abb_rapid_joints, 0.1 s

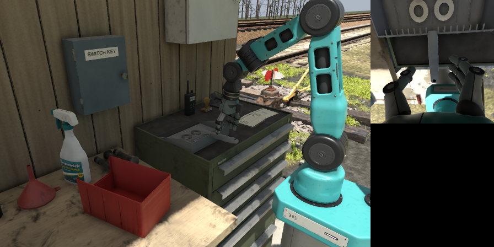R joints 81 6 127 -2 40 99, 80 -345 151, 4 -11 -99, -100 -1 -4, 64, tips 0 -40 121, 19 38 123, 0 38 123, -19 38 123. Camera 870 215 585, -66 -64 -40, -70 72 0
MoveAbsJ [81.5,6.3,127.3,-1.9,39.8,99.2], vmax, fine, tool0;
g_MoveTo 63.9;
Set_thumb [0.0,-40.2,121.4];
Set_index [19.3,38.5,123.1];
Set_middle [0.0,38.5,123.1];
Set_ring [-19.3,38.4,123.1];

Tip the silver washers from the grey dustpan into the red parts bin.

MoveAbsJ [81.1,8.2,129.2,-1.7,35.9,99.9], vmax, fine, tool0;
g_MoveTo 64.4;
Set_thumb [0.0,-40.4,121.4];
Set_index [19.3,38.8,123.1];
Set_middle [0.0,38.8,123.1];
Set_ring [-19.3,38.8,123.1];
